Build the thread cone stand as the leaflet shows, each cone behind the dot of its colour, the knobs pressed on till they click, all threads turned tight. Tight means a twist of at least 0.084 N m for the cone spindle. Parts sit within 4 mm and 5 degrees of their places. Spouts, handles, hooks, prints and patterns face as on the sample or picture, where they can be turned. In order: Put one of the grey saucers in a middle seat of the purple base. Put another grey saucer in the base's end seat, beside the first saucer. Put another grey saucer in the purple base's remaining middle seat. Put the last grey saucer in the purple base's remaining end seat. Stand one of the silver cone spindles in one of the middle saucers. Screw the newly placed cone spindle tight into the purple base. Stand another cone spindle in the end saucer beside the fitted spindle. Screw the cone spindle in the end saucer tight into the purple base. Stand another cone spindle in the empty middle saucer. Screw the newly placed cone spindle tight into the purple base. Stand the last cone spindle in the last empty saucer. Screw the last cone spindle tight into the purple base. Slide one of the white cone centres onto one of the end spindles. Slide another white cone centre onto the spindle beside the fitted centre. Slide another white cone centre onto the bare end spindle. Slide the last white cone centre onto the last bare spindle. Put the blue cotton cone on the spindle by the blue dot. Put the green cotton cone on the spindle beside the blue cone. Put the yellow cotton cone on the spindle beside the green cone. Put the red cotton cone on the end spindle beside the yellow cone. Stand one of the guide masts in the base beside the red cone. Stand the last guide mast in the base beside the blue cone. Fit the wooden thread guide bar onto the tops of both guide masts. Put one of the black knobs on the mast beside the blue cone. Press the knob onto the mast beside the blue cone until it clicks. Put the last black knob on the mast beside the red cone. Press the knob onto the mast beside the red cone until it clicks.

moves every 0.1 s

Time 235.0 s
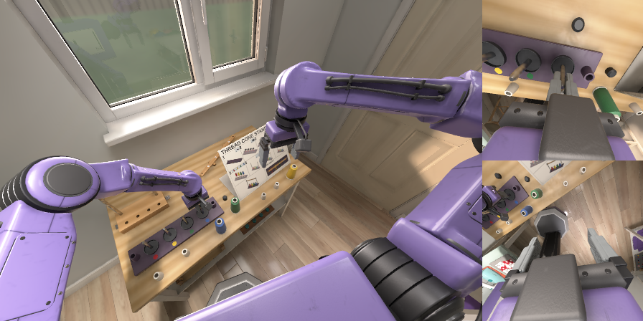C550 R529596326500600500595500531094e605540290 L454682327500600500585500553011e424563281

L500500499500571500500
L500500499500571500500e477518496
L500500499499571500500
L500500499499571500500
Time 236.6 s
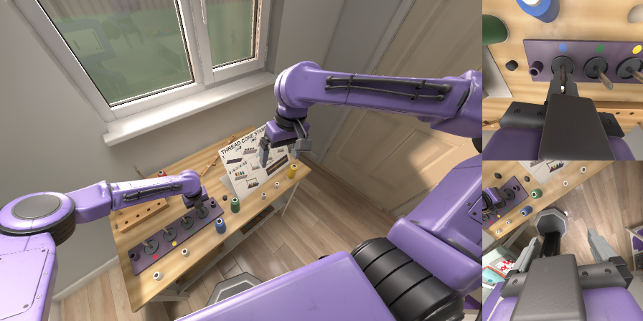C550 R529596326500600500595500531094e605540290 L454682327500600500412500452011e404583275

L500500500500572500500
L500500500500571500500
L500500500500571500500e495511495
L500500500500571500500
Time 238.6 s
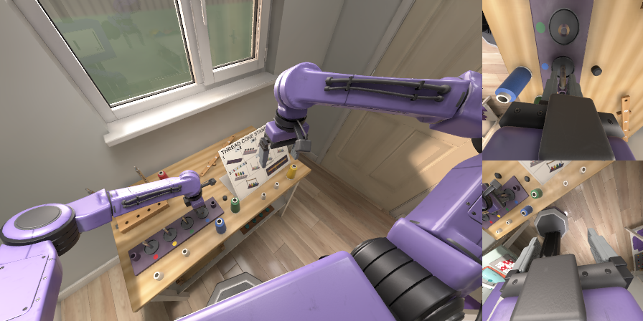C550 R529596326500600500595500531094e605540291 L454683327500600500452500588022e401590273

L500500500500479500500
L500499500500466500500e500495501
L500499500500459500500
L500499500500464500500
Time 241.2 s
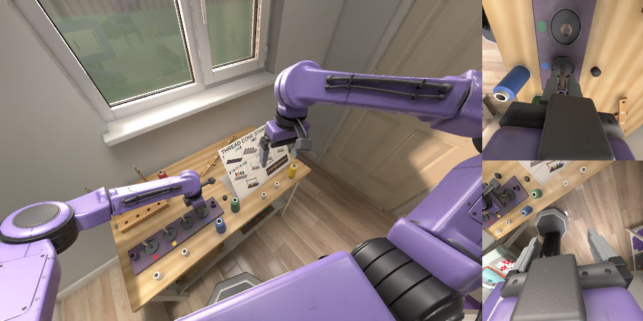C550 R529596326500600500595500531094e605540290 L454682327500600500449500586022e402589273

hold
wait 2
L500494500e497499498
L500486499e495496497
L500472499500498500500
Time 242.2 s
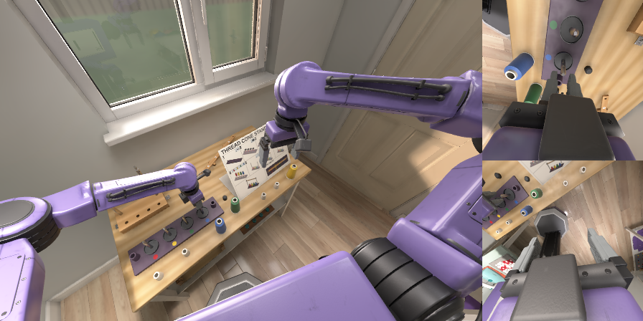C550 R529596326500600500595500531094e605539290 L453669325500600501429500571022e398581272

L496490491500454500500e494487496
L496491491500452499500
L496492491500452499500
L495493490499452500500
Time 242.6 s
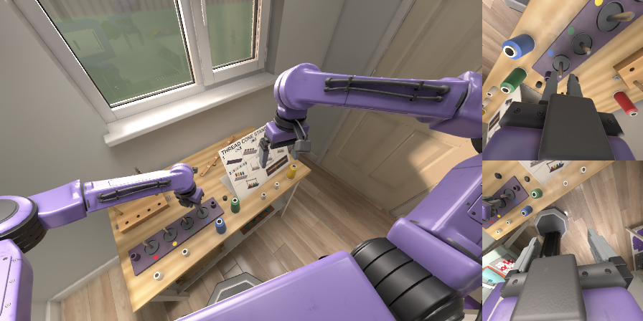C550 R529597326500600500595500531094e605540291 L452667322501600501403500523022e396577270

L496493490499452500500e498484497
L496494490499452500500e497486496
L496495491500451500500e499486497
L496496491500452500500e499485497
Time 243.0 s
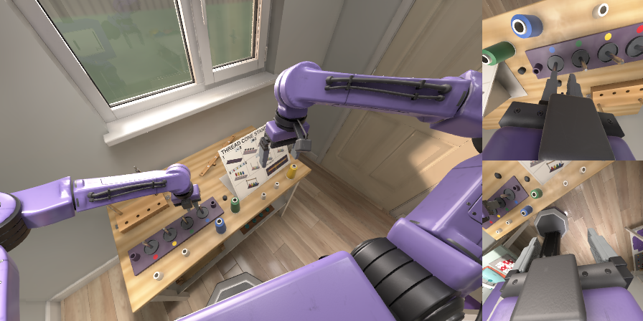C550 R529596326500600500595500531094e605540290 L451664319500600501405500468022e395571269

L495498491500452500500e500484497
L495499490500452500500e501486498
L495499490500452500500e501487498
L496500490499452500500e501487498
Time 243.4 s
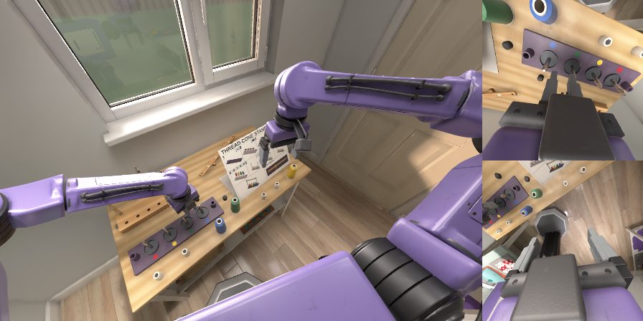C550 R529596326500600500595500531094e605540290 L449664316500600501437501423022e395566268

L496500491500452500500e502487498
L496500491500452500500e502488498
L496501491500452500500
L496501491499452500500
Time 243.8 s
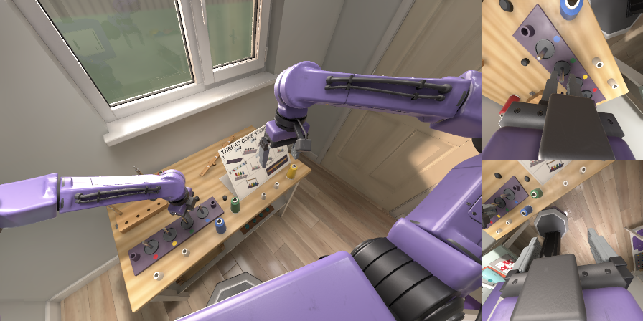C550 R529596326500600500595500531094e605540290 L448664313500600501488501401022e396562267

L496502490499452500500
L495502490500451500500e505486499
L495502490500451500500e505487499
L495503490500452500500e505488499
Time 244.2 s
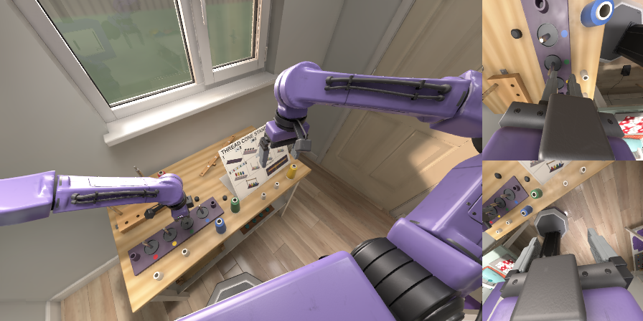C550 R529596326500600500595500531094e605540290 L446665310500600500536500407022e398557267

L496503491500453500500e507487500
L496503491500455500500e508487500
L496502492500459500500e508488500
L497502494500468500500
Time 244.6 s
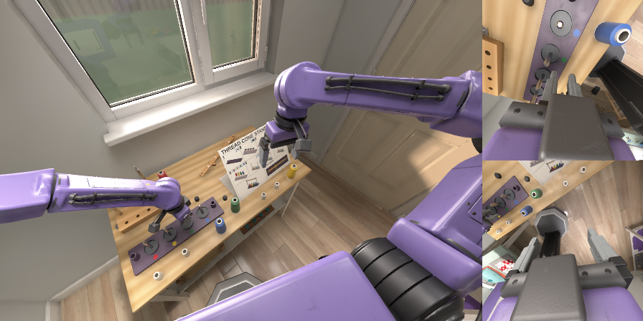C550 R529596326500600500595500531094e605540290 L445666307500600500581500442022e400552267

L498501496500477500500
L499501498
L500500499
hold
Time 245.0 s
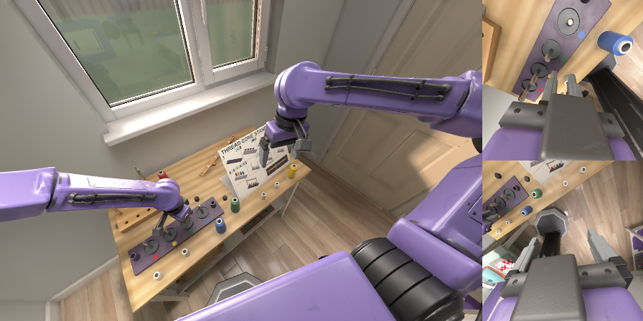C550 R529596326500600500595500531094e605540290 L444666306499600500589500455022e402551267

hold
B500500501
B500500511
B500500529
B500500546
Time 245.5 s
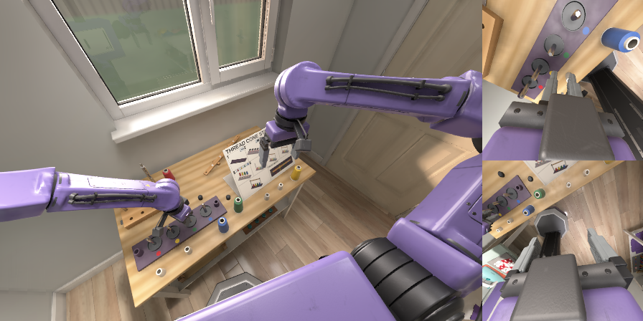C550 R529596326500600500595500531094e604540290 L444666306499600500589501455022e401550267

R497500500 L497501499500499499500 B500500553
B500500549
L499500499 B500500534
B500500514
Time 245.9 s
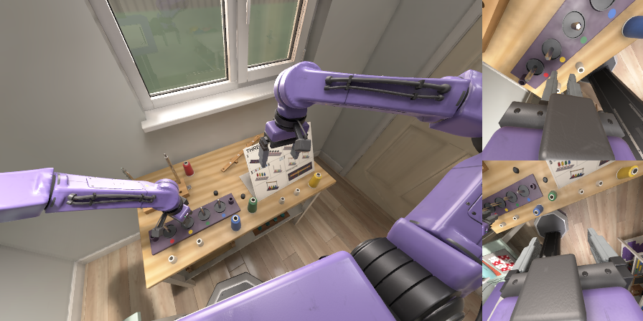C550 R529596326500600500595500531094e606540290 L445667306500600500590500455022e403551267

R504500500 L503499501
R504500500 L503499501
hold
hold
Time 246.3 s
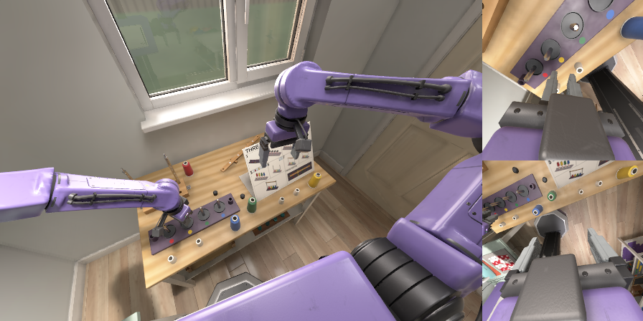C550 R529596326500600500595500531094e604540290 L444666306500600500590500455022e401551267

hold
hold
hold
L500499499500500500524
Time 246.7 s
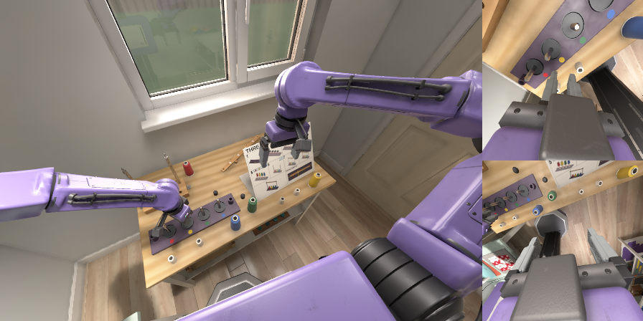C550 R529596326500600500595500531094e605540290 L444666306500600500590500455022e401551267

L498498495500498500500
L494497489500496500500
L489494479500493500500
L485492470500490500500
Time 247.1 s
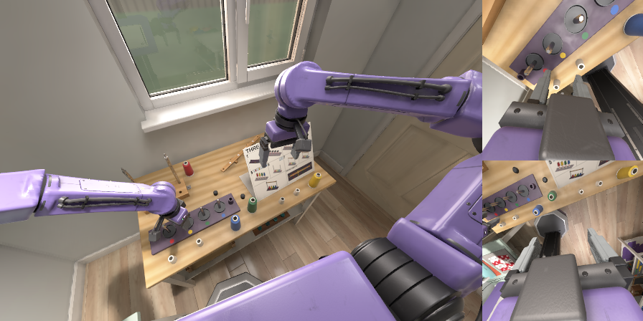C550 R529596326500600500595500531094e605540290 L442665302500600500592500460046e401548265

L484492466500489500500
L485494468500489500500e489486480
L489497476500492500500
L492500483499494500500
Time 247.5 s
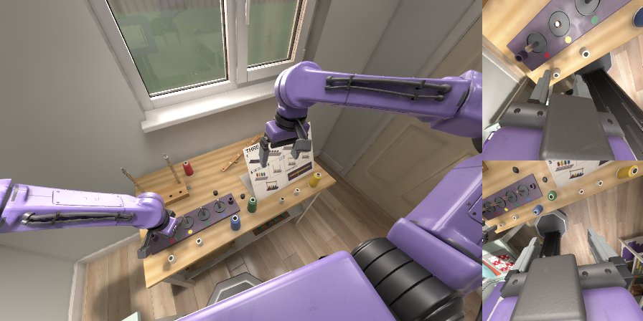C550 R529596326500600500595500531094e605540291 L437663292500600501596500471046e397543258

L491505484499494500500
L490512480499493500500
L488526476500492500500e499508505
L488540475500492500500e500519514
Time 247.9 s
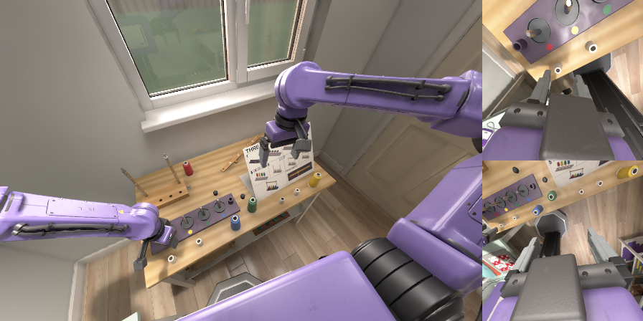C550 R529596326500600500595500531094e605540290 L434668285500600500598500479046e396543257

L489547477500492500500e500528519
L491546481500493500500e498533518
L493536486e496528512
L495525490500497500500
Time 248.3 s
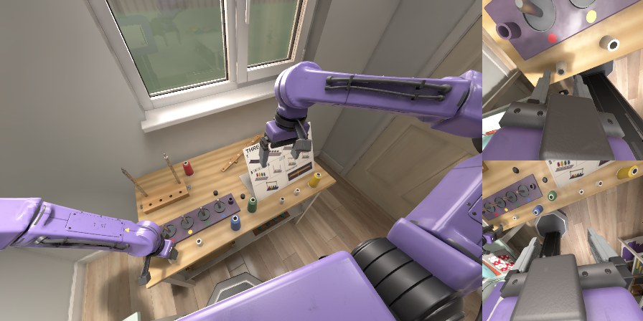C550 R529596326500600500595500531094e605540290 L431683279500600500599500486046e395553263

L497513495
L499506497
L500502499
hold
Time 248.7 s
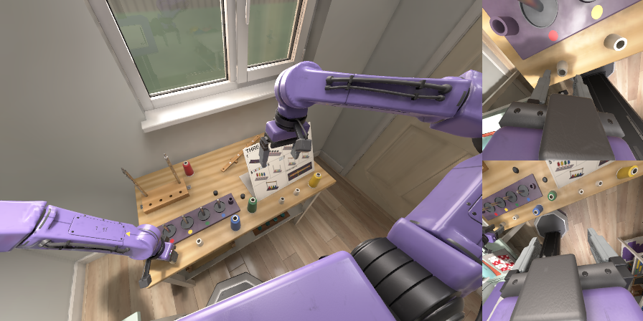C550 R529596326500600500595500531094e605540290 L431685278500600500599500487046e394556264

hold
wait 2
L500504500
L500510500
L499521499
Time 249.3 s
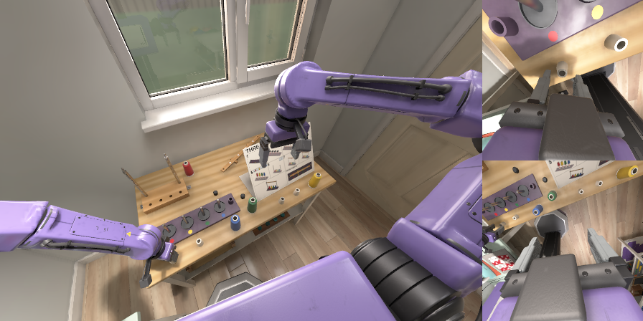C550 R529596326500600500595500531094e605540290 L430687278500600500599500487046e394557264

L499528499
L499527500
L500521500
L500512500
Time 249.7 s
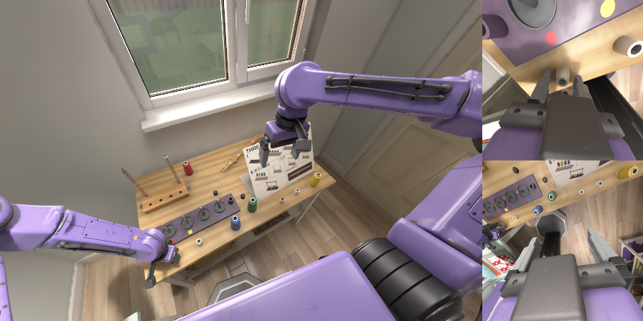C550 R529596326500600500595500531094e605540290 L430695278500600500599500487046e394565267

hold
hold
hold
L500500500500500500475
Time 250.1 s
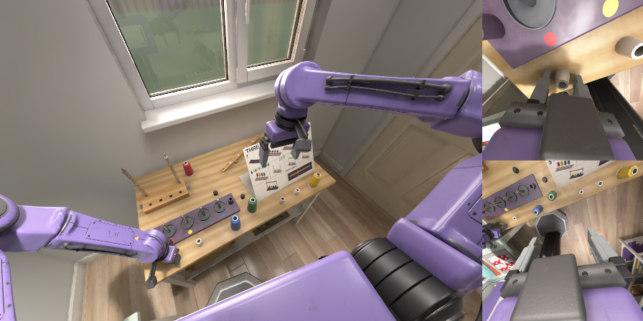C550 R529596326500600500595500531094e605540290 L430696278500600500599500487046e394566267

hold
hold
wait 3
L500494500
L500485501
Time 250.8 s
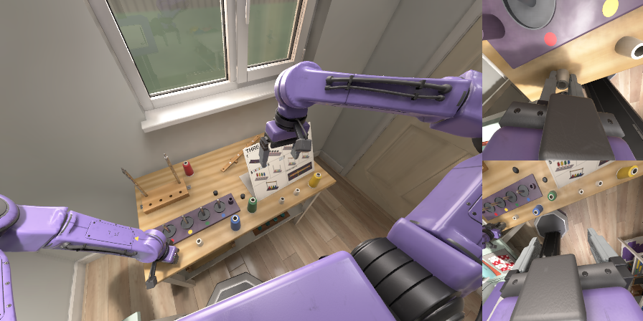C550 R529596326500600500595500531094e605540290 L430696278500600500599500487026e394566267

L498471505500499500500
L496457509e503459487
L494446515500498500500e503450480
L492440519500498500500e501450473
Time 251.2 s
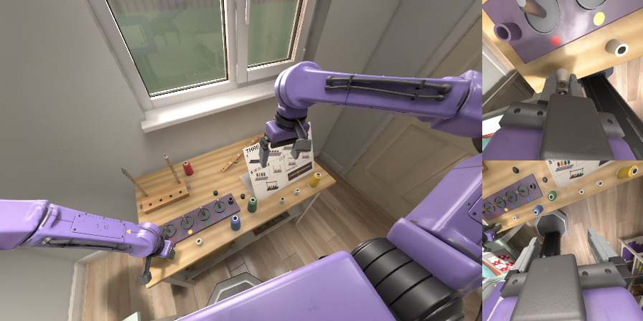C550 R529596326500600500595500531094e605540290 L429684281500600500599500488026e395554263

L491442523500497500500e497458470
L490448525e493470470
L491464524499498500500e493485479
L491480522499498500500e494496489
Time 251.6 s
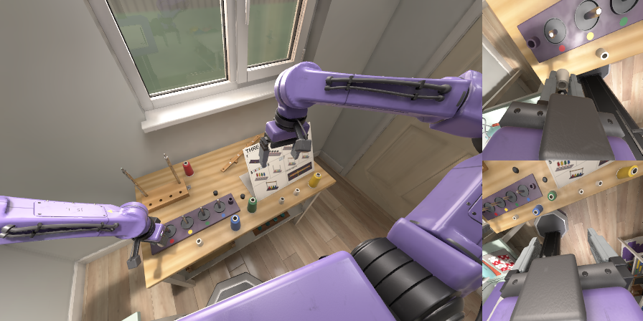C550 R529596326500600500595500531094e605540291 L426666289500600500600500491026e393542254

L492492519e496503498
L492498520500498500500e498506503
L490503526501497500500e498511507
L487507532501496500500e499516511
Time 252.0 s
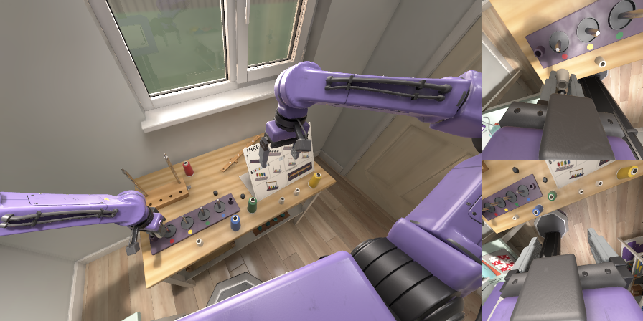C550 R529596326500600500595500531094e605540290 L423665296500600500600500493026e392544254

L487508531e499516511
L490507525500498500500e500514510
L494505515
hold
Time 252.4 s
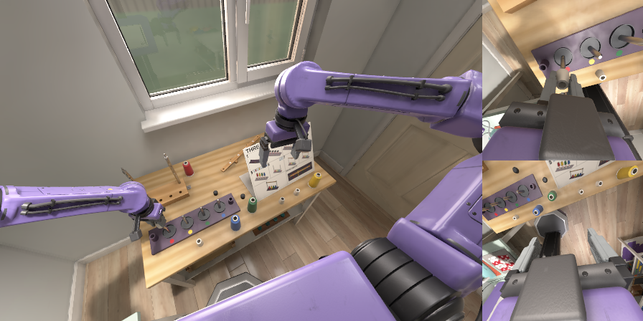C550 R529596326500600500595500531094e605540290 L420667304500600500600500496026e392549257

hold
hold
hold
hold
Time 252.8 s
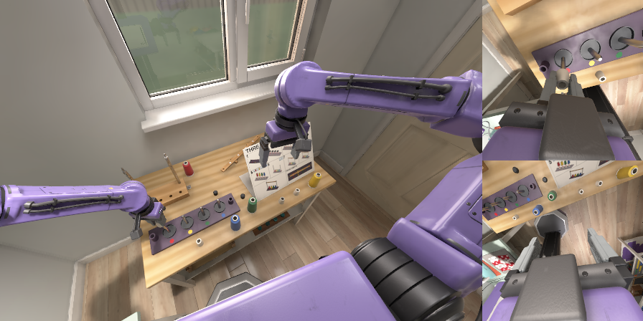C550 R529596326500600500595500531094e605540290 L419667305500600500600500496026e392549257

hold
L500504500
L501509500
L501514500
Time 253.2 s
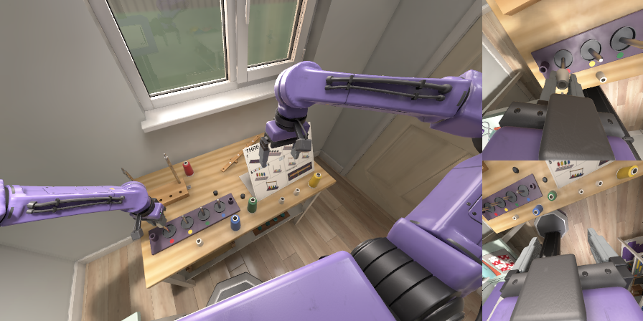C550 R529596326500600500595500531094e605540290 L420669305500600500600500496026e392549258

L501517500
L501521500
L500526500
L500534500e504523515
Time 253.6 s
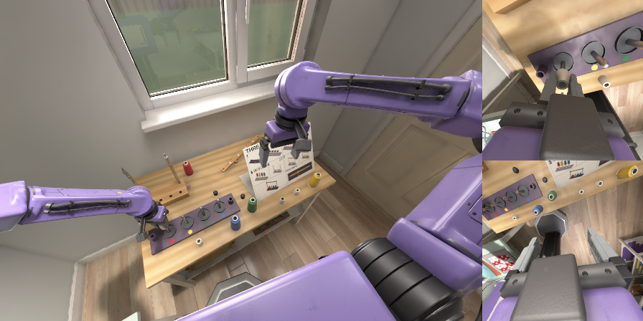C550 R529596326500600500595500531094e605540290 L420676305500600500600500496026e394553262

L500539500e504528516
L500537500e505527515
L500531500e505522512
L500522499e505515509
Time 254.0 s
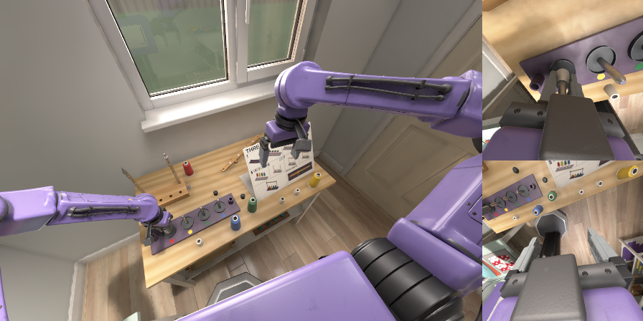C550 R529596326500600500595500531094e605540290 L420688305500600500600500496026e395562267

L500515499e503512506
L500508500
L500504500500500500514
hold
